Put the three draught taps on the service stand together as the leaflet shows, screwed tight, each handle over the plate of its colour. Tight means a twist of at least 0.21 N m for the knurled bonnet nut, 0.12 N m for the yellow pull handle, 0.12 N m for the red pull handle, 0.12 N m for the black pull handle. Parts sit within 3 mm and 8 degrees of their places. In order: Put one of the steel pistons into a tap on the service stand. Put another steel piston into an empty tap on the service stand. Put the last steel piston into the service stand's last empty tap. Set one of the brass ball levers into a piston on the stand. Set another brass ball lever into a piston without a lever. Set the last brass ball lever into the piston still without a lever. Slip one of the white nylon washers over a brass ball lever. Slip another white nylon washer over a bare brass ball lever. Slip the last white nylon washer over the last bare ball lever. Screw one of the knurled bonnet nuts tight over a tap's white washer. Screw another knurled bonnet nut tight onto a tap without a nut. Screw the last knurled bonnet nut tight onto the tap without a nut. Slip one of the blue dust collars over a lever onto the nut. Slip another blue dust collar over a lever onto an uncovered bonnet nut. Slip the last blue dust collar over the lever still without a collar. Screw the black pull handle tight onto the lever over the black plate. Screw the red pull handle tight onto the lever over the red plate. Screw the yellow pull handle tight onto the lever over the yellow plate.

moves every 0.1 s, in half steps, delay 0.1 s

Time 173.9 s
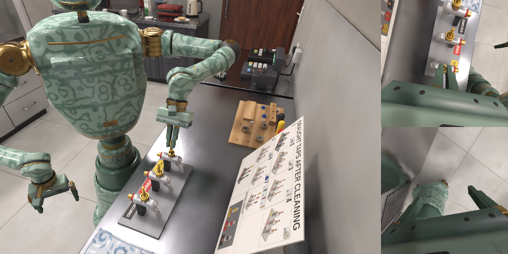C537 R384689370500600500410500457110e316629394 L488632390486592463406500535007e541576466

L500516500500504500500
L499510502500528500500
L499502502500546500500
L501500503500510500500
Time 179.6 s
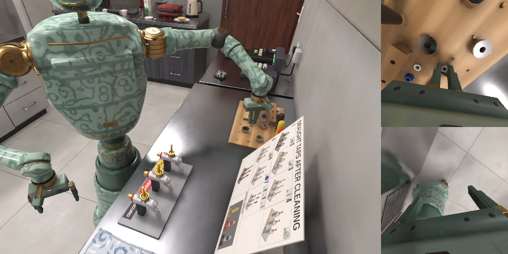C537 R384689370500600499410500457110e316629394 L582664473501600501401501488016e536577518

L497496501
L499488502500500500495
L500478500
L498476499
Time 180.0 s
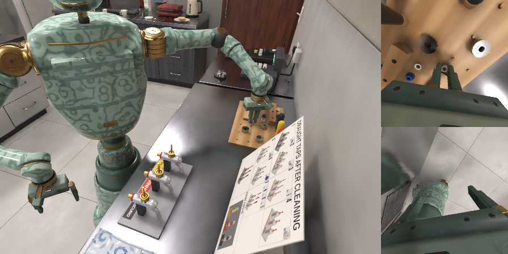C537 R384689370500600500410500457110e316629394 L582663473501600501401501488016e536577519

L498478499
L499488502
hold
hold
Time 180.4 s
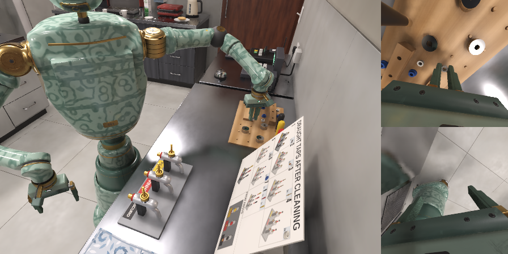C537 R384689370500600499410500457110e316629394 L582659473501600501401501488016e535576520

hold
L496480495
L489462487
L466452463499496502500
L445454439499492502500
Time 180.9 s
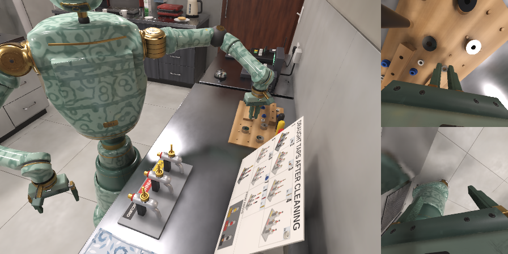C537 R384689370500600499410500457110e316629394 L581655471501600501401501488016e535576521

L433464425502492501500
L425474418502492501500
L424480417499490502500
L424480417499490502500
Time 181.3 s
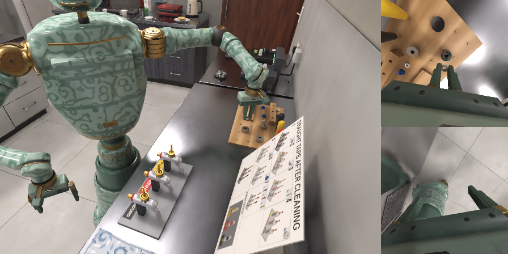C537 R384689370500600500410500457110e316629394 L566647454501600501402501481016e537576517

L424480417499490502500
L425478416500490500500e521498438
L425478416500490500500e520494431
L425478416500492500500e517490424
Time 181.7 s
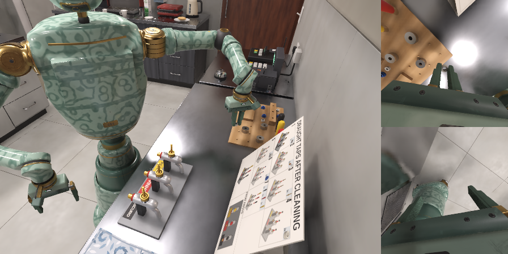C537 R384688370500600499410500457110e316628394 L550642436501600501403501474016e541575504

L424480417499492502500
L425478418499490502500
L425478418499490502500
L425478418500490500500
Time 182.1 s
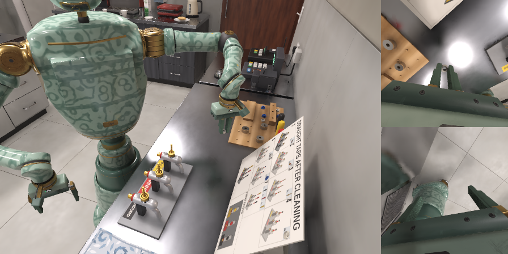C537 R384689370500600499410500457110e316629394 L534638418501600501406501467016e543574486

L424480417500490500500
L424480417498492499500
L425478418497492501500
L425478418497490501500
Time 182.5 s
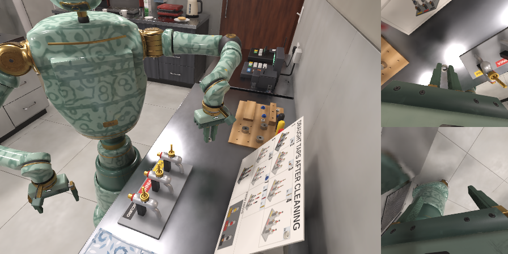C537 R384689370500600499410500457110e316629394 L520635402501600501408501461016e542572470

L425478418499490502500
L426478417498490499500
L426478417498490499500
L424478417498492499500
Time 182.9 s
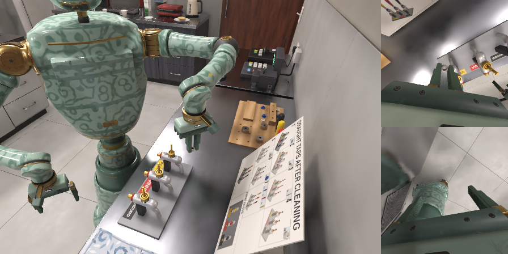C537 R384689370500600499410500457110e316629394 L505630385501600501411501455016e534568449

L425478418497492501500
L425478418497490501500
L426478417497490501500
L426478417497490501500
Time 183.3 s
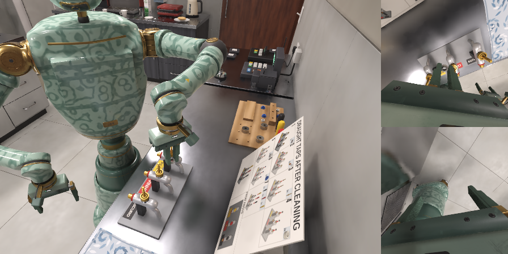C537 R384689370500600499410500457110e316629394 L487625364501600501415501448016e515564427

L432482422497492501500
L439490434498494499500
L458504454498496499500
L479516473
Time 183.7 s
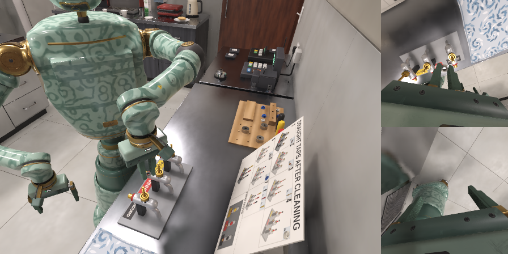C537 R384689370500600499410500457110e316629394 L475622350501600501418501443016e500564417

L496514491497498501500
hold
hold
L500500500
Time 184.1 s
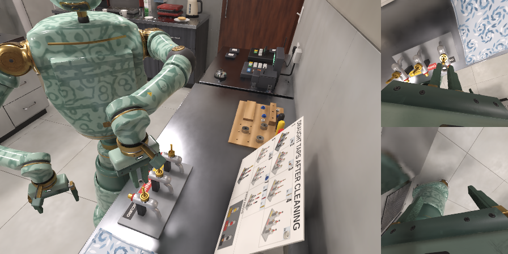C537 R384689370500600500410500457110e316629394 L472625347501600500419500442016e496566415

hold
hold
hold
hold
L501498503
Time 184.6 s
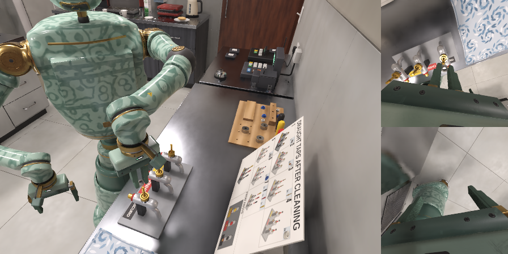C537 R384689370500600500410500457110e316629394 L472625347501600500419500442016e496566414

hold
hold
hold
L502510501
L503520502
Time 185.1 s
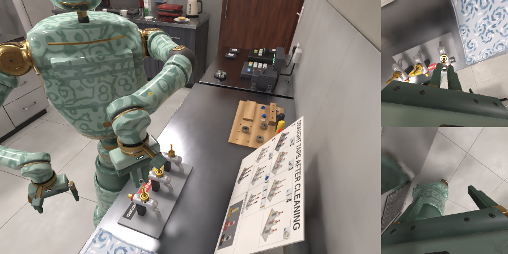C537 R384689370500600500410500457110e316629394 L472625347501600500419500442016e496566415

L503522502
L502518501
L499520502
L499526502
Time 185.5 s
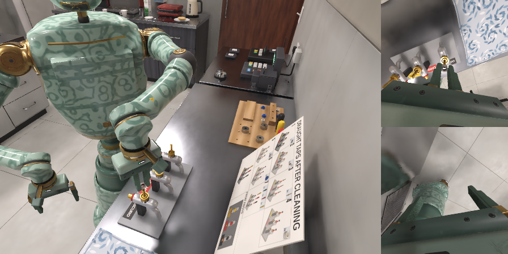C537 R384689370500600500410500457110e316629394 L473629347501600500419501442016e497569415

L500532500
L500536500
L500532500
L500520500
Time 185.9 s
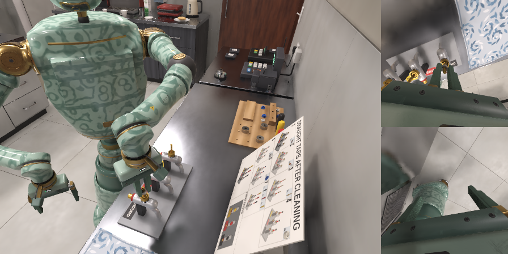C537 R384689370500600500410500457110e316629394 L473636347501600500418501442016e497573414

L500508500
L499502502
hold
hold
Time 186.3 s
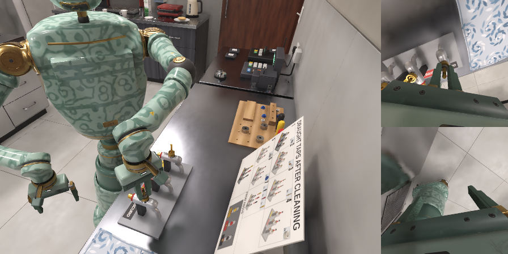C537 R384689370500600500410500457110e316629394 L473638347501600500419501442016e496574414

L499498502500500500515
hold
hold
hold
L502488501
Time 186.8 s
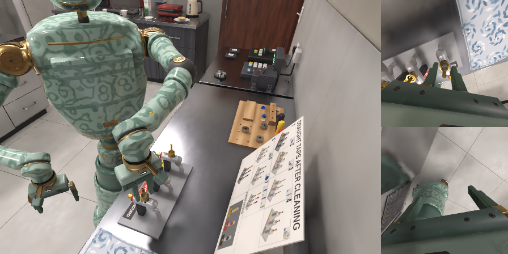C537 R384689370500600500410500457110e316629394 L472638347501600500419501442031e496574414

L502470501
L507444509e510460503
L520420521500498500500
L538420541502494501500
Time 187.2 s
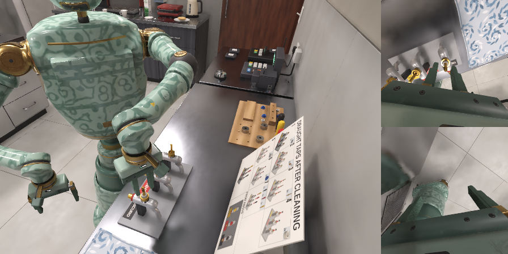C537 R384689370500600500410500457110e316629394 L473630348501600500419501442031e498570415

L561448562502490501500
L576480576502488501503
L582504581502488501500
L581516583503488499497
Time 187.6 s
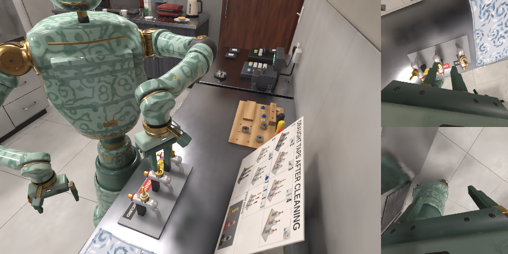C537 R384689370500600500410500457110e316629394 L488622363500600499423500436034e517561429

L581520583503488499500
L581520583502488501500
L580520585502488501500
L580520585503490499500
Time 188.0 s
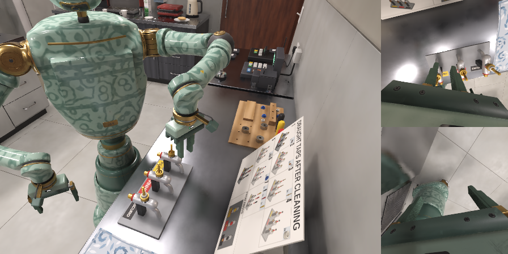C537 R384689370500600500410500457110e316629394 L503625378500600499428500430029e529562442

L581520583503488499500
L581520583502488501500
L583520584500488500500
L581520583501488498500
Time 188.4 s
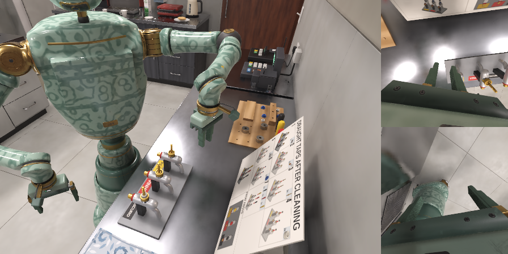C537 R384689370500600500410500457110e316629394 L522630398500600500435500424029e541566467

L579520582503488499500
L579520582502488501500
L581520583500488500500
L579520582501490498500
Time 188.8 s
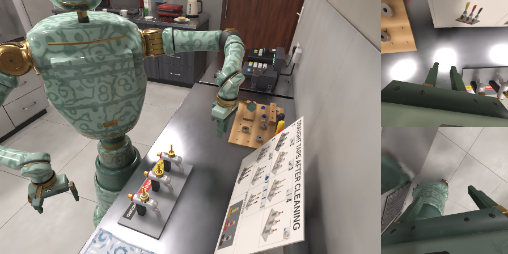C537 R384689370500600500410500457110e316629394 L539634416500600500442500418029e543571487

L579518582501490498500
L580518580501488498500
L578518579502488501500
L577520581502488501500
